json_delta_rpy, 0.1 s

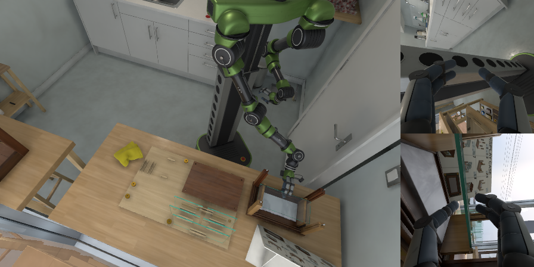R 669 -35 929, 76 -65 1, -1 1 100, 29, tips 0 -24 145, 12 22 146, -12 22 146. L -12 189 952, -84 -21 -50, 42 33 -84, 41, tips 0 30 146, 12 -29 146, -12 -29 147. Base. Camera 815 -663 2038, -50 24 -83, 34 94 6

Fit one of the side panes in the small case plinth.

{"right": {"position": {"x": -5.6, "y": 5.1, "z": -1.1}, "grip": 0.24}, "left": {"grip": 0.32}}
